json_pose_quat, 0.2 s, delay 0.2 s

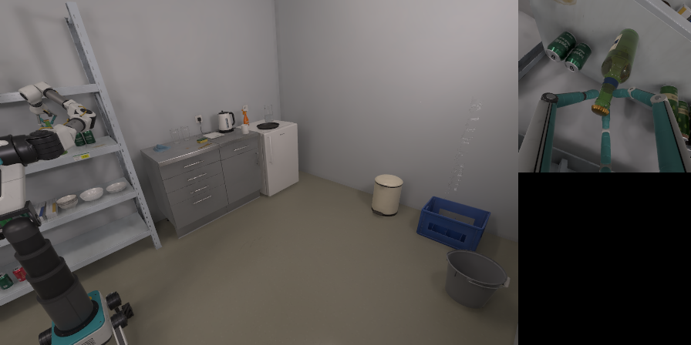R 835 -198 1308, 73 0 -68, 0 100 0, 30, tips 0 -19 199, 18 13 199, -18 14 199. Base. Camera -1302 -324 1518, 72 -55 -41, -64 -76 -10
{"arm": {"position": [0.835, -0.198, 1.308], "rotation": [0.399, 0.002, 0.917, 0.000], "gripper": 0.030, "thumb": [0.000, -0.019, 0.199], "index": [0.018, 0.013, 0.199], "middle": [-0.018, 0.014, 0.199]}, "base": [0.000, 0.000, 0.000]}

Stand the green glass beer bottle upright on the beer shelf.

{"arm": {"position": [0.859, -0.200, 1.305], "rotation": [0.428, 0.002, 0.904, 0.001], "gripper": 0.017, "thumb": [0.000, -0.018, 0.199], "index": [0.017, 0.012, 0.199], "middle": [-0.016, 0.012, 0.199]}}
